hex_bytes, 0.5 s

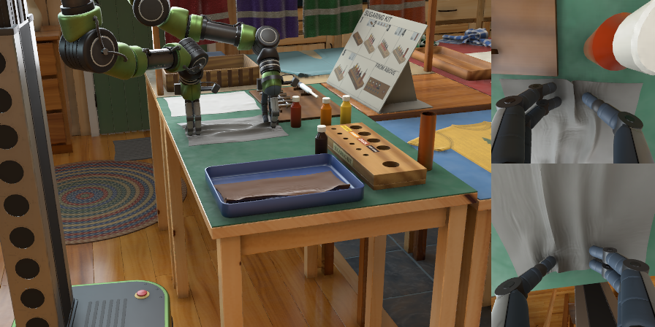R -171 572 1780, 0 100 -1, 18 -1 -98, 49, tips 0 -34 145, 12 32 147, -12 32 146. L 61 573 1823, 0 100 3, 18 3 -98, 33, tips 0 22 144, 12 -32 146, -12 -24 146. Base. Camera 1389, -1 36 93, 100 3 0

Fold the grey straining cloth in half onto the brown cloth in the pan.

800800800800800800D628009217CA8007297D18007457D88007FC7FF800800800A418008598088007A28098007B8805800800800
